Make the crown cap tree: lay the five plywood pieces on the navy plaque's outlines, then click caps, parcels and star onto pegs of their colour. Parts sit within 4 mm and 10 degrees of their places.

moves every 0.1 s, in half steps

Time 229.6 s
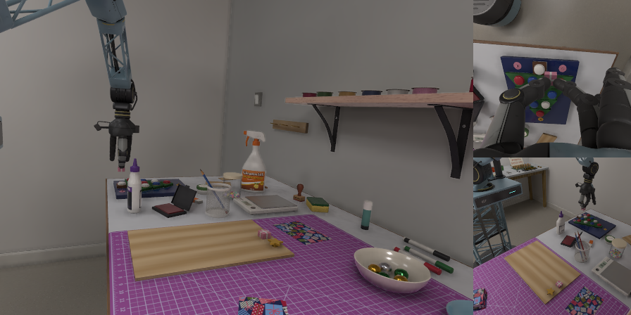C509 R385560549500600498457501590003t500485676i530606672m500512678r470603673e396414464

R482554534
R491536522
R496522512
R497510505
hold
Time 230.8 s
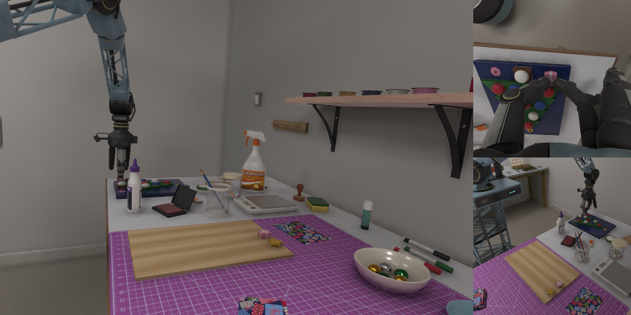C509 R382570555500600499457501590003t500485676i530606672m500512678r470603673e394423471

R500510500
R500510500
R500510500
hold
hold
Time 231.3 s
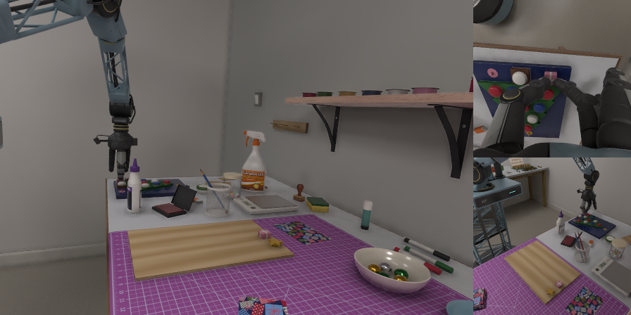C509 R382572555500600499457501590003t500485676i530606672m500512678r470603673e394424472

hold
R502506499t500511495m500483492
R502512499t500512495m500482492
R500520500m500482491
R499526498
R501534497
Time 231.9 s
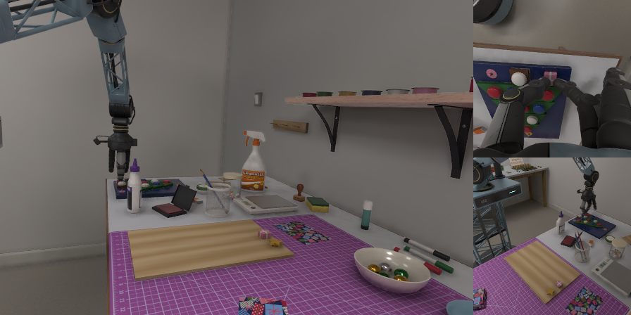C509 R382573555500600500457500590003t500485676i530606672m500512678r470603673e394425472

R502538499
R502538499
hold
hold
R501526497t500511496i500504497m500484494r500503498
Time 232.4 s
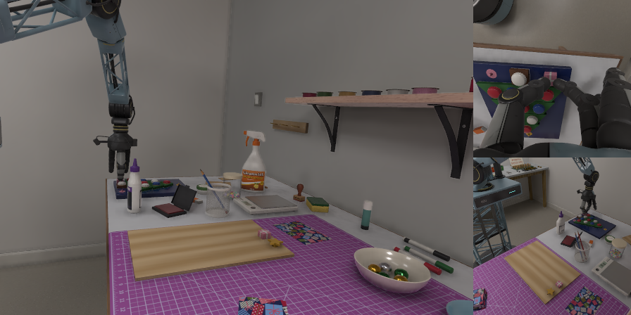C509 R381573555501600499457501590004t500485676i530606672m500512677r470603673e394426473

R501516497t500505498i500510493m500492497r500513491
R501508497t500498500i500517487m500502500r500520485
R501500497t500495500m500506501r500518487
R503490497i500509492m500507501
R505478496t500494501i500505495m500507501
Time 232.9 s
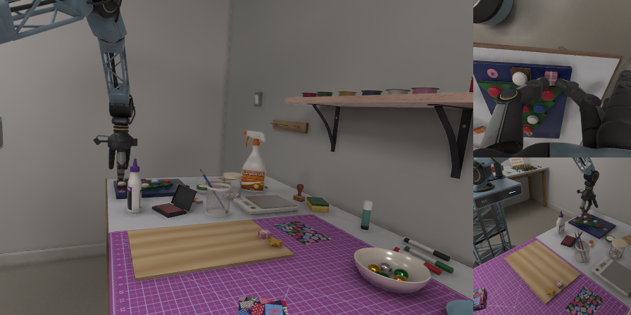C509 R382572555500600499457501590012t500482675i530621660m500517678r470620661e394425472

R514464491t500497501i500503497m500502501r500505496
R522452482t500499500r500504496
R539440472m500499500
R553432461r500504497
R568432450r500505496
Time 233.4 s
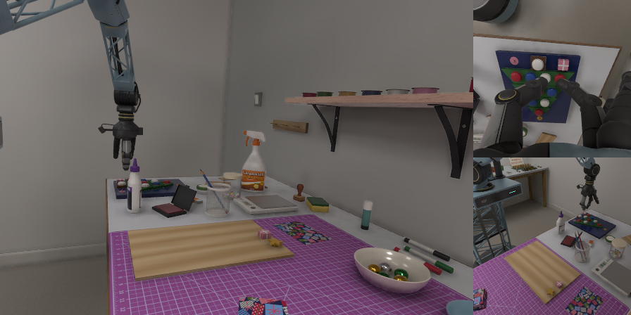C509 R391559549500600500457500590014t500480676i530624657m500518678r470623659e398415464

R577434445r500504496
R582438441500500500500r500501499
R584442441
R587446437r500503497
R589450437498498501500r500503497
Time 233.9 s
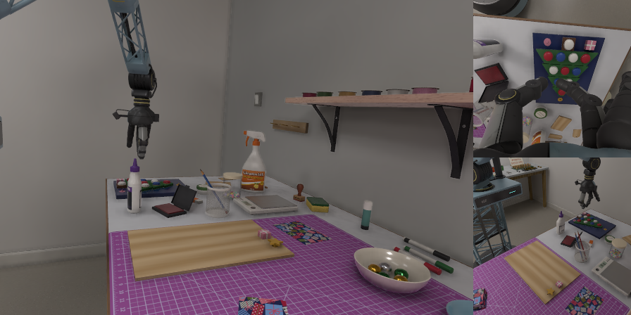C509 R411544534500600501457500590014t500480676i530625657m500518678r470623659e407401447

R590454434
R590458434e539472432
R592462434
R594466433
R592468434
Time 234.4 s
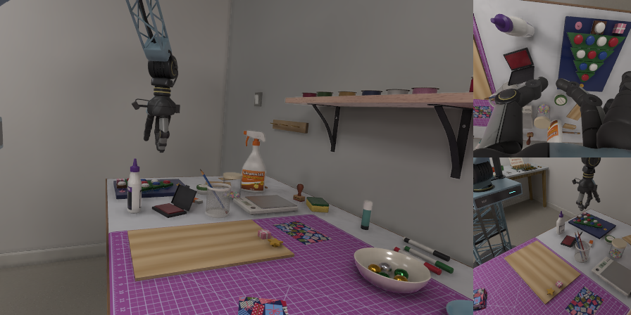C509 R434534518500600500456500590014t500480676i530625657m500518678r470622659e415394430

R591470432500498500500
R593476431
R595480430
R595484430
R595486430
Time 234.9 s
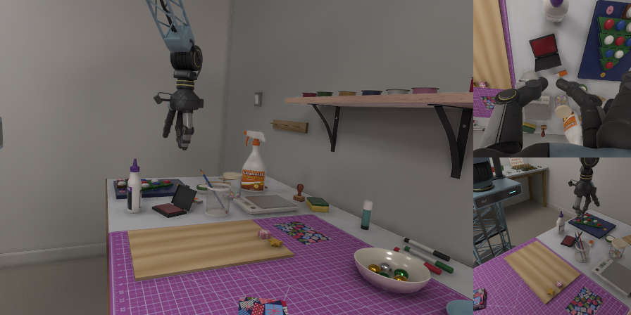C509 R458529501500600500455500589014t500480676i530625657m500518678r470622659e422390416

R596490428
R596494428500498500500
R596502428
R594506429
R592512427
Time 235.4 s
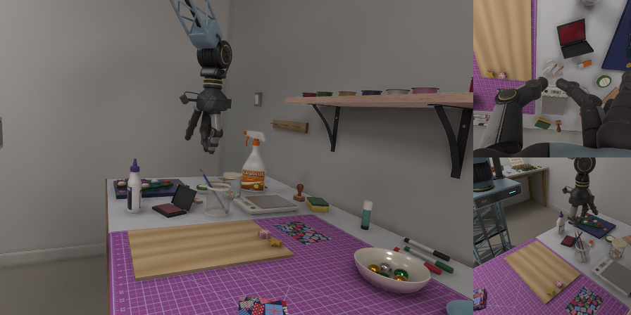C509 R482528483500600501454499589014t500480676i530625657m500518678r470622659e430391405

R592516427
R592524427
R590530430500498500500
R585542432
R583548432499498498500
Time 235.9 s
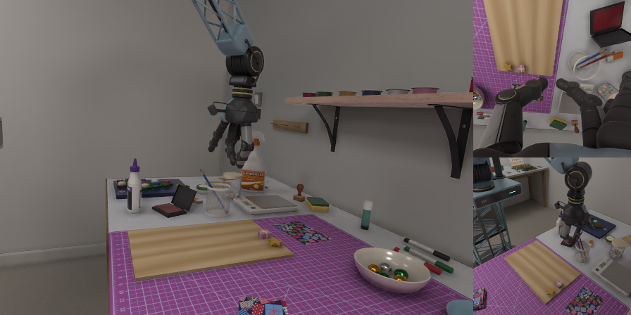C509 R504536465499600500453499588014t500480676i530625657m500518678r470622659e441397396

R577560432
R572568436
R565580441
R556586448
R542592454
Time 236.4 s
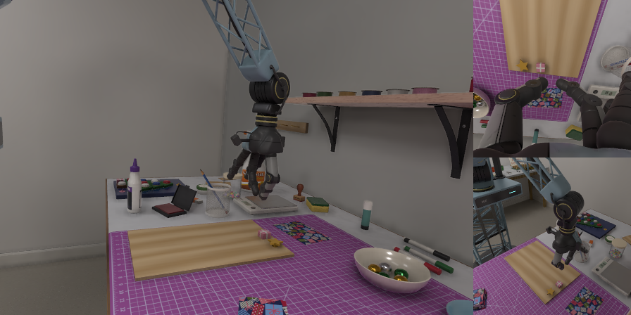C509 R521555450499600500453500588014t500480676i530625657m500518678r470622659e454410391

R530588465499498498500
R519580475
R511564484
R505544490
R503526495
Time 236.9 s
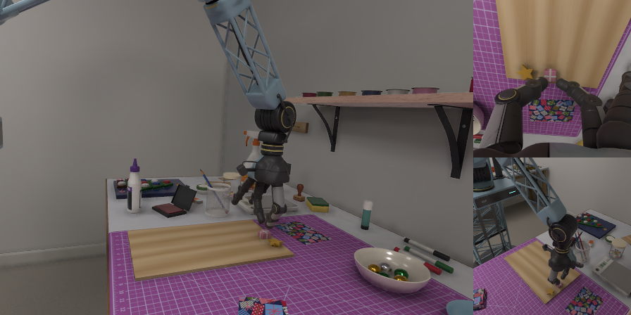C509 R525571445500600500452500588014t500480676i530625657m500518678r470622659e462421391

hold
hold
R500498500
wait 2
R500502500
R499506498
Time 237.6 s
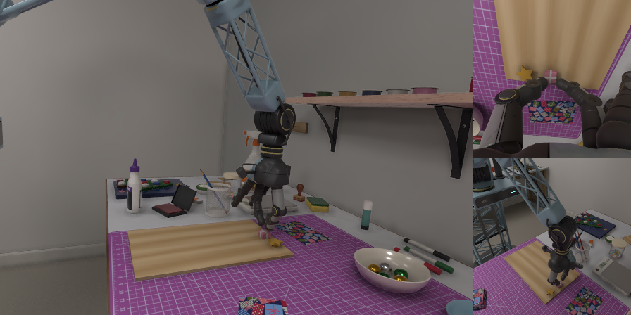C509 R525572445500600500452500588014t500480676i530625657m500518678r470622659e462422392

R499510498
R499512498
R500512500
R500512500
R498512501
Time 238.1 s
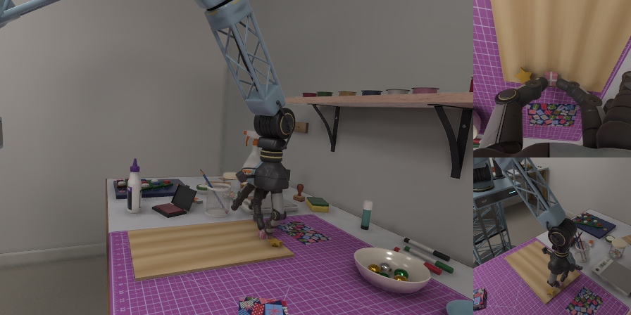C509 R525575445500600500452500588014t500480676i530625657m500518678r470622659e463423392

R498510501
R500498500
Rt500500501
hold
hold
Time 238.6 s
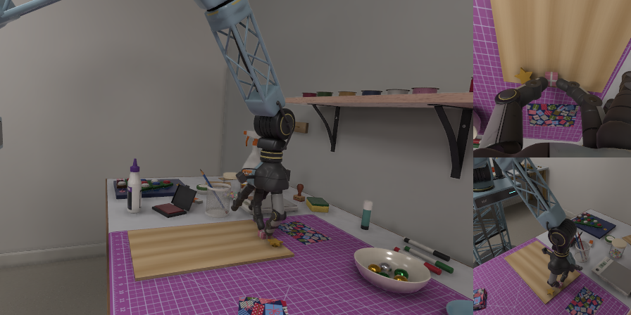C509 R525575445500600500452500588014t500480676i530625657m500518678r470622659e463423392

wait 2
R498500501t500503500m500498500r500502498
Rt500505500m500495500
Rt500505500
R500502500t500506500m500500499
Rt500505500m500502500
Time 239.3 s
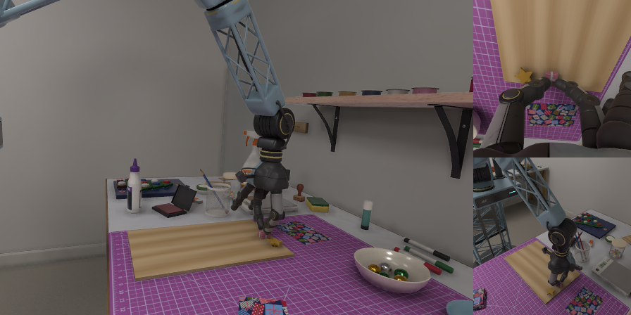C509 R525575445500600500452500588006t500486676i530625657m500515678r470621660e463423392

Rt500505500
Rt500501500m500499500
Rt500503498i500498502m500493498r500502498
Rt500506497i500493506m500488496r500498501
Rt500507496m500487495r500494505
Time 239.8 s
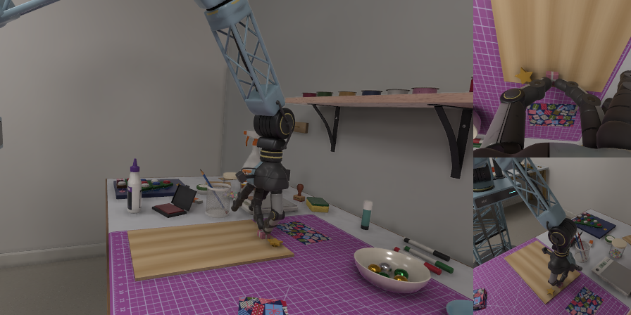C509 R525575445500600500452500588004t500487676i530621660m500515678r470618663e463423392

R500500500i500492506r500492506
R498494501i500492506r500494504
R498484501i500492506r500495503
R496470501t500507497i500492505r500498501
R493456504i500492505
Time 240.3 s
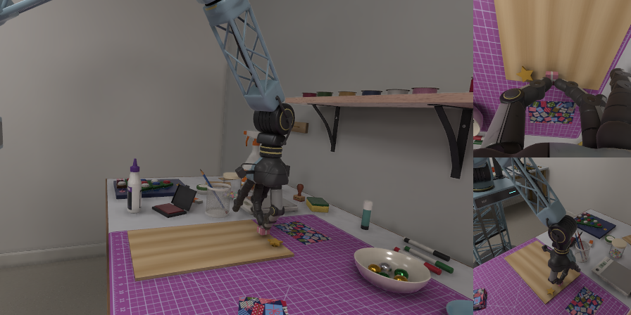C509 R524571445500600500452500588004t500487675i530609669m500515678r470604673e462421392

R488442508i500492505
R479430513i500492505
R468416519i500492505r500505497
R456408527501502502500
R444406535
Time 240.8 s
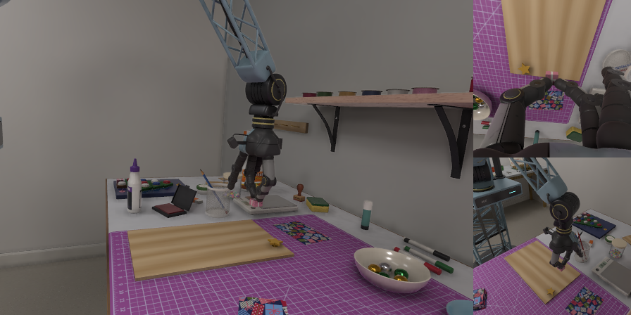C509 R518554449500600500452500588004t500487675i530599675m500515678r470605672e453409391

R437410540
R427418547
R420428552500502500500
R415438556
R408448558
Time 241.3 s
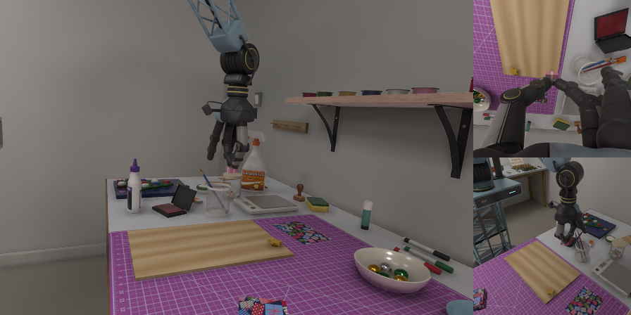C509 R500534461501600501454500589004t500487675i530598675m500515678r470608670e437394393

R404458559499500503500
R403470562
R401480563
R399490563501502502500
R399496565
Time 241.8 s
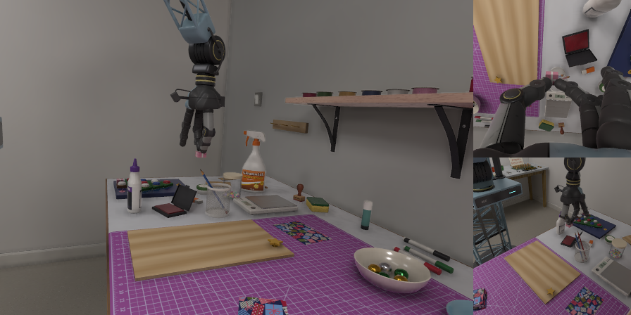C509 R472527477500600500454500589004t500487675i530598675m500515678r470608670e425386400

R399506565
R399514565500500500500
R399520563500502500500
R401524563
R402530560
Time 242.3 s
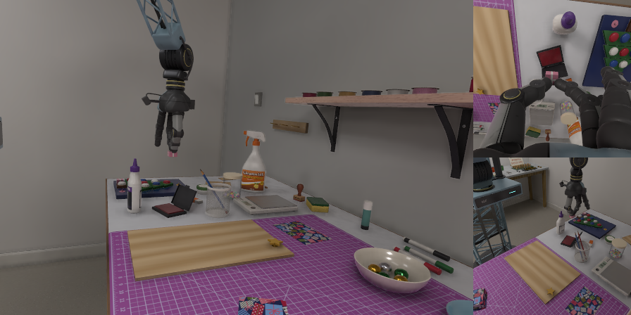C509 R447532493500600500455500590004t500487675i530598675m500515678r470608670e417385411

R404538559
R406542559
R408548558500502500500
R410552558
R410556558
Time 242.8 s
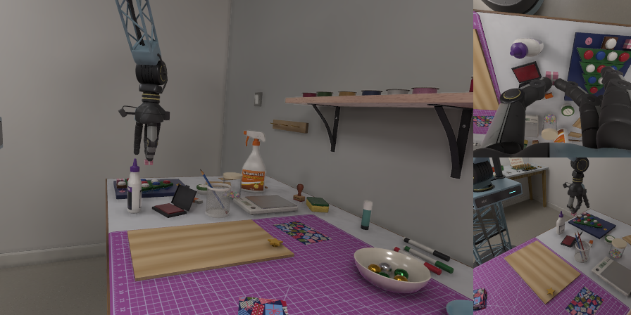C509 R426542507500600500456500590004t500487675i530598675m500515678r470608670e412390427

R413560554
R415564554
R418568551
R425568546502502499500
R437566538
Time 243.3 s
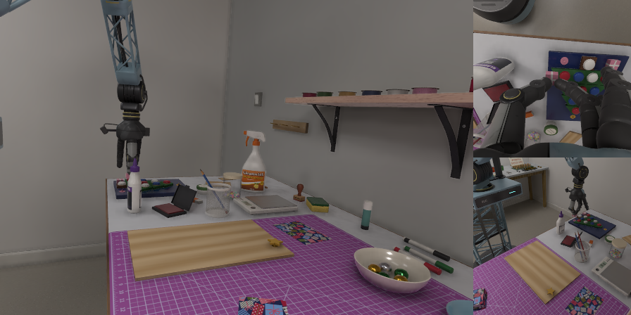C509 R405558520500600499457501590004t500487675i530598675m500515678r470608670e405400446

R449556532
R465546522
R477532514
R489520506
R497508503
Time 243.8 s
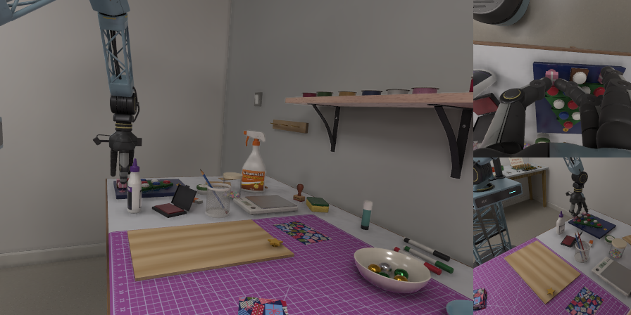C509 R396569525500600500457500590004t500487675i530598675m500515678r470608670e401407456

hold
hold
R499506498
R499512498
R499514498
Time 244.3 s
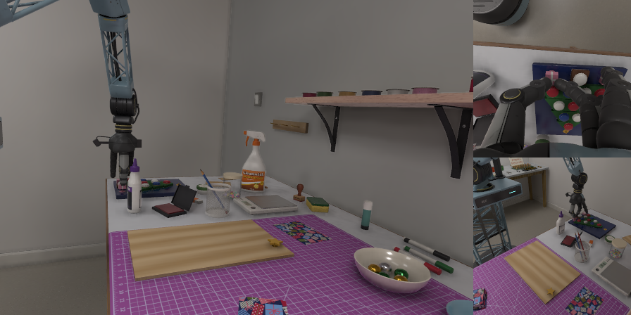C509 R396571525500600500457500590004t500487675i530598675m500515678r470608670e401408456

R500510500
R500508500
R500508500
R502506499
hold
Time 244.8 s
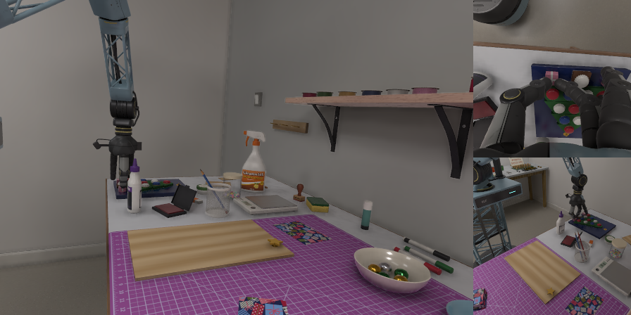C509 R396573525500600500457500590004t500487675i530598675m500515678r470608670e402409458

hold
hold
R500506500t500510496m500484494
R500512500t500511496m500483493
R500518500
R500524500t500511495
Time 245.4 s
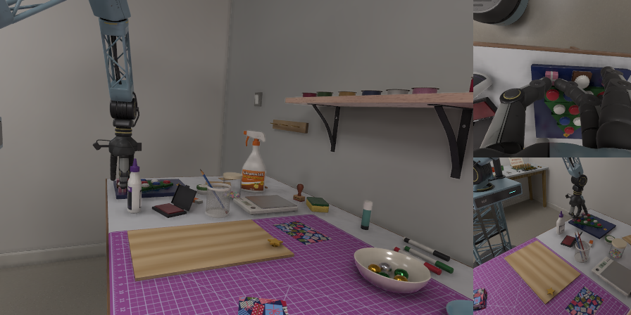C509 R396573525500600500457500590004t500487676i530598675m500514678r470608670e402410458

R500530500
R500536500
R502536499
hold
R501536497
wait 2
R502526499t500510497i500502498m500486495r500502499
